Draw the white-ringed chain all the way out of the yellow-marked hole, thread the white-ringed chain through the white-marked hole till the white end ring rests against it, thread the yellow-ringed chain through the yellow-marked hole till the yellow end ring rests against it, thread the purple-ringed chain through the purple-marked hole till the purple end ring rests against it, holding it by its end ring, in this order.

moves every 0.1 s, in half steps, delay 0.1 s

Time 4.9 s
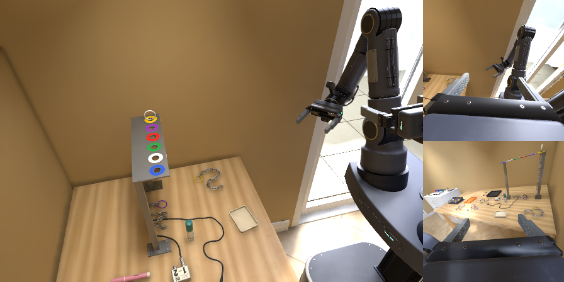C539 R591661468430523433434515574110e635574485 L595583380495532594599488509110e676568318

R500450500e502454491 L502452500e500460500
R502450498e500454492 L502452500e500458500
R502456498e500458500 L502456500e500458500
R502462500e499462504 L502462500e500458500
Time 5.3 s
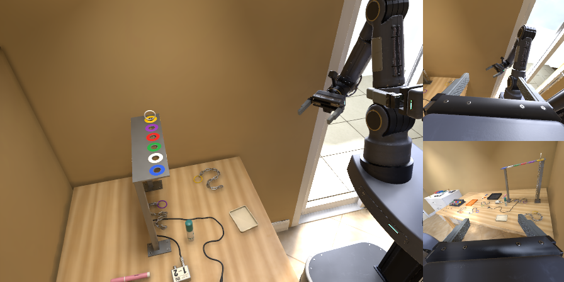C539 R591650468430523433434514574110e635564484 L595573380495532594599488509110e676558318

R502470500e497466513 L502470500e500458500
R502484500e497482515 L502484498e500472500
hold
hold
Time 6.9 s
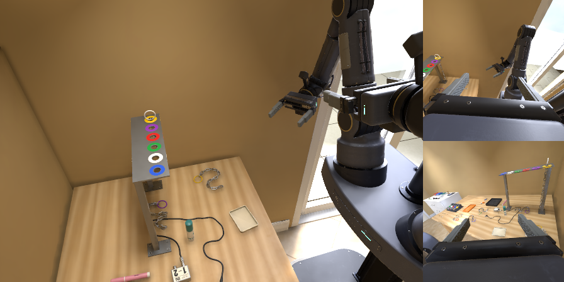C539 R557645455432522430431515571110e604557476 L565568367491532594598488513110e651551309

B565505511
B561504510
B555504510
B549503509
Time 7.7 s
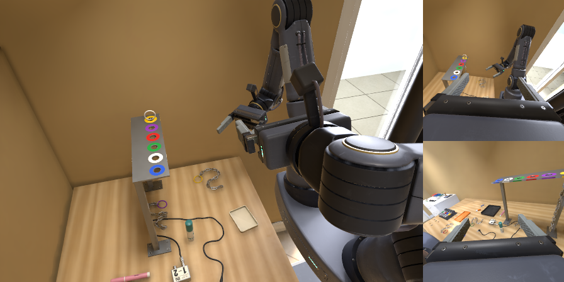C539 R513645434436523427428515567110e557557457 L525568347487532594598488518110e613551294

hold
hold
hold
hold
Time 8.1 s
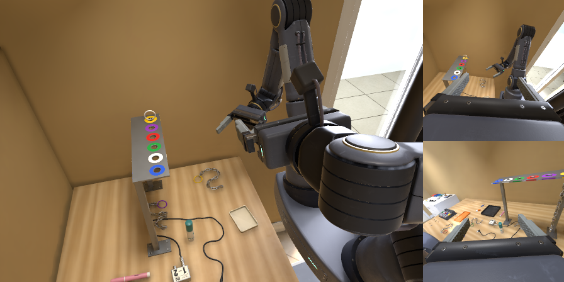C539 R513645435436523427428514567110e555557457 L525568347486532594598488518110e612551293

hold
hold
R504502498504494501497
R504508498510488503500
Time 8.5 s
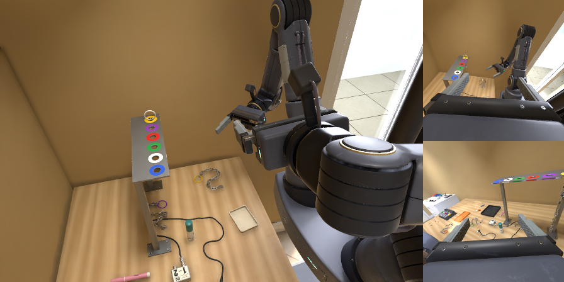C539 R513646434436523426427514567110e555557457 L525568347486532594598488518110e611551293

R504514498519476504500
R504520498527464507482
R504526500535456510500
R500530504540452513486
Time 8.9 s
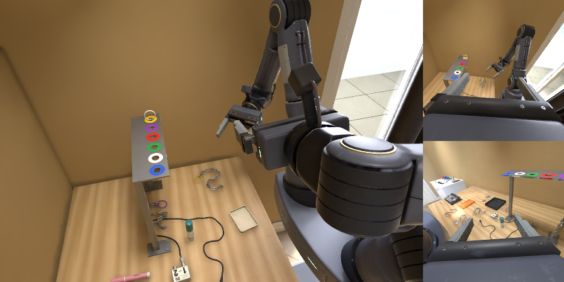C539 R513649434452533419414501552089e554557456 L525568347486532594598488518110e611551293

R495528511542450515500
R490526517542450515490
R483522524542452517500
R477518529541452521490
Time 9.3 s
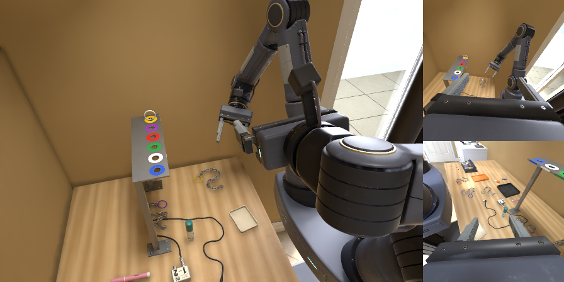C539 R511656437478555420403481513069e553556455 L525568347486532594598488518110e611551293

R468514532541452523500
R460508533541454523490
R452500534541454525500
R444494537541456525492
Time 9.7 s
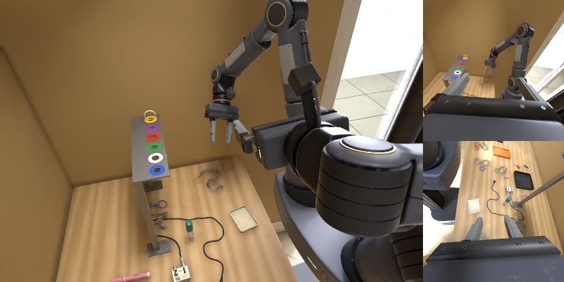C539 R503658444494576436411467470049e551556453 L525568347486532594598488518110e611551293

R434486536542456529500
R426478536540456531496
R419470530540456531500
R414460525540458531500
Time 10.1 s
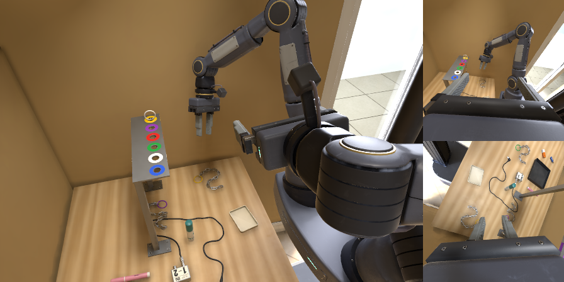C539 R488655453493591460435466432037e551555452 L525568347486532594598488518110e611551293

R408450522540460533500
R405440516539460535500
R402428508539460537500
R405422502537462536500
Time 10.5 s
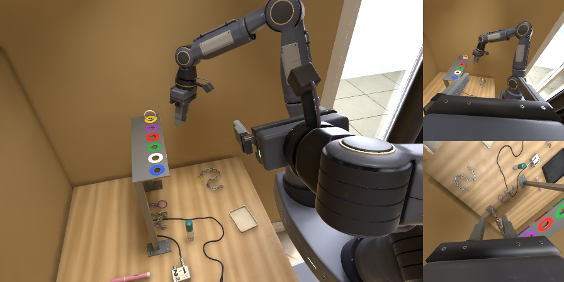C539 R467644457478596485469478408037e550555450 L525568347486532594598488518110e611551293

R417424496532468532500
R431432493528474527500
R451448494519482520500
R471468496512490513500
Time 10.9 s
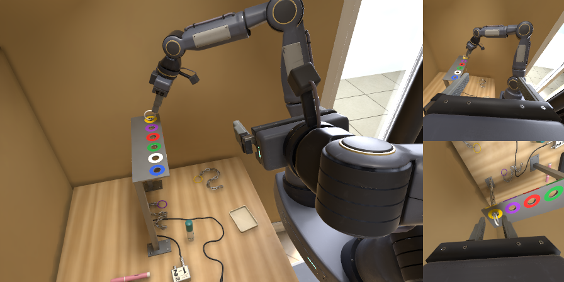C539 R449628456459591499494497400037e549554449 L525568347486532594598488518110e611551293

R490486497505496507500
R500494500
hold
hold
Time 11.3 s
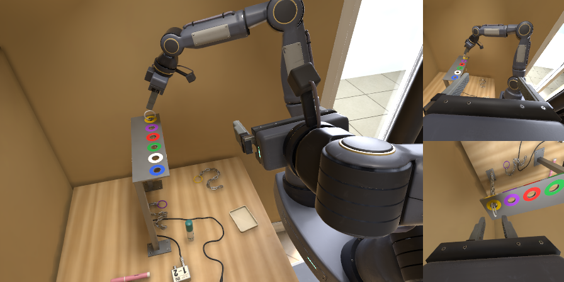C539 R447625456455589501497500400037e549554449 L525568347486532594598488518110e611551293

hold
hold
R504498500
R506498499
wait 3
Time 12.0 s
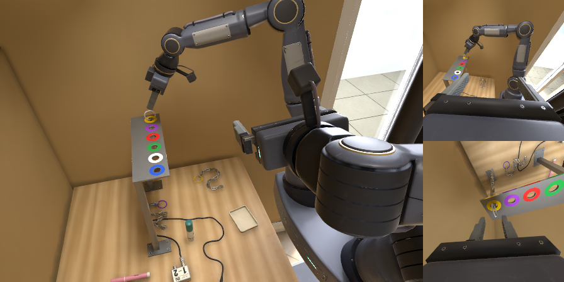C539 R447625456455589501497500400037e549554448 L525568347486532594598488518110e611551293

R496504499
R490514497
R485528496
R487534496e480514517
R494534497
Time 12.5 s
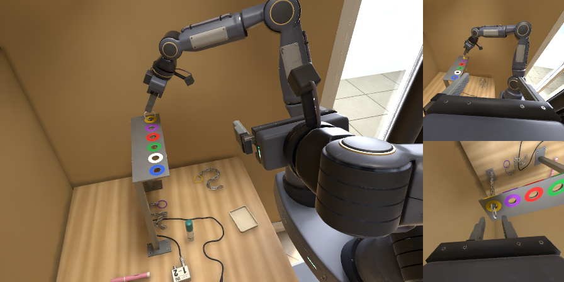C539 R445629456455589501497500400037e546555449 L525568347486532594598488518110e611551293

R500524500
R504514500
hold
hold
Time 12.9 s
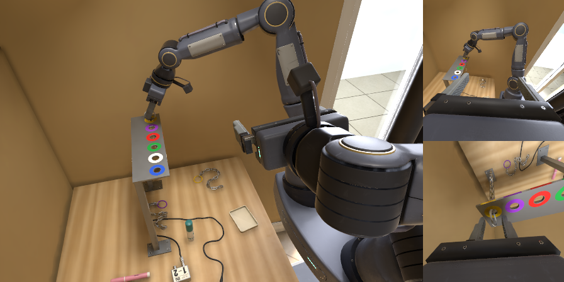C539 R444635456455589501497500400037e544557452 L525568347486532594598488518110e611551293

R502498500500500500463
hold
hold
hold
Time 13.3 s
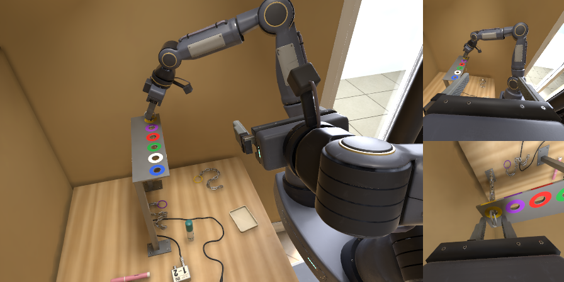C539 R444635456455590501497500400027e544557452 L525568347486532594598488518110e611551293

hold
hold
hold
hold
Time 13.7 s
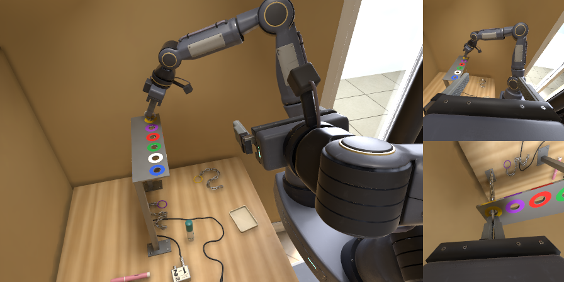C539 R444635456455590501497500400003e544557452 L525568347486532594598488518110e611551293

hold
hold
hold
hold
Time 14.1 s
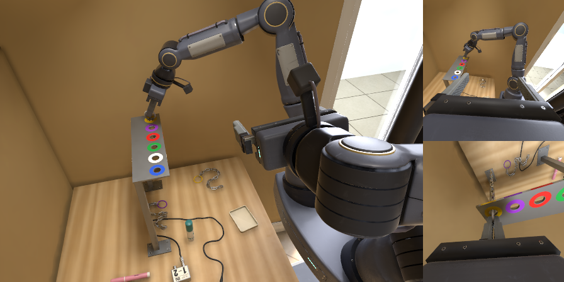C539 R444635456455590501497500400003e544557452 L525568347486532594598488518110e611551293

R504476500
R504450500500500502500
R504422498500500504500
R504406498501500506500
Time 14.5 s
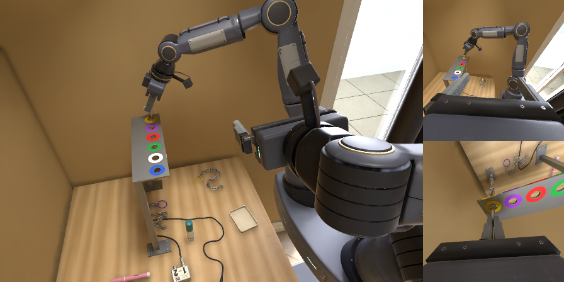C539 R444628456455589501497500400003e546556451 L525568347486532594598488518110e611551293

R504396498501500506500
R504398500500500504500
R502398500500500504500
R502398500501500506500
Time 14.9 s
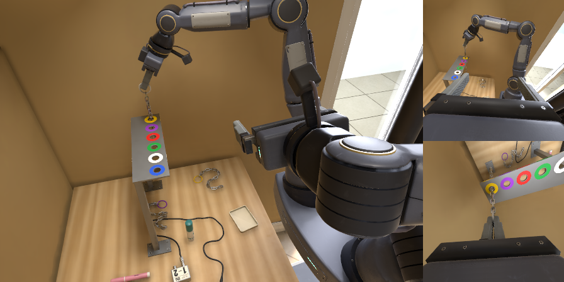C539 R444606455452587502497500400003e550554448 L525568347486532594598488518110e611551293

R504396500501500506500
R504396500501500506500
R502396500
R502398500500500504500
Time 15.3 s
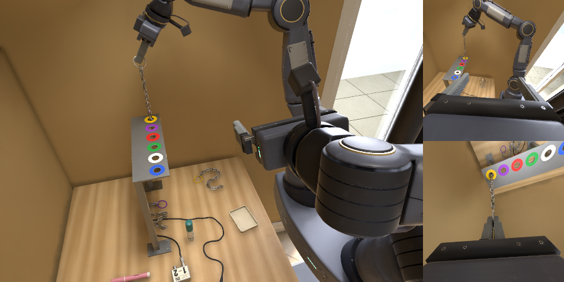C539 R444584455448585502497501400003e551553447 L525568347486532594598488518110e611551293

R502400500499500506500
R504400498499500506500
R505416495500500504500
R507440489
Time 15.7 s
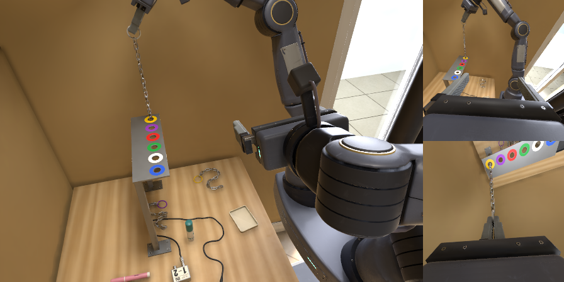C539 R444562455445584501497500400003e543555447 L525568347486532594598488518110e611551293

R508470481500498502500
R508490471500498500500
R512498464500498498500
R514498454501496496500
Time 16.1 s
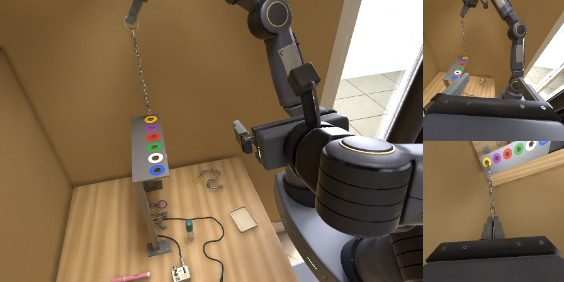C539 R445557450445584501498500400003e539556445 L525568347486532594598488518110e611551293

R517498445501496496500
R518500435500494496500
R519500429500494496500
R521500425499494494500
